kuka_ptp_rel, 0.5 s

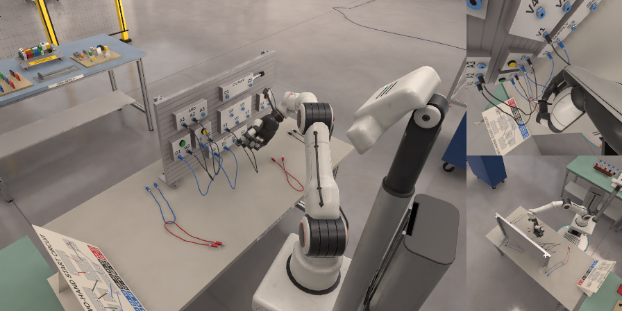R joints 59 48 70 10 113 -25, 538 -344 240, 16 98 -9, 51 -16 -84, 0, tips 25 51 155, 27 78 157, 9 64 89, -15 61 79, -31 60 72. Torso joints 531. Base. Camera -31 654 1093, 40 -67 -63, -85 -52 1

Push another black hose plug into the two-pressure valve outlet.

PTP_REL {A1 -2.03, A2 -6.67, A3 5.31, A4 5.14, A5 -3.59, A6 30.68}
GRIP(0.2)
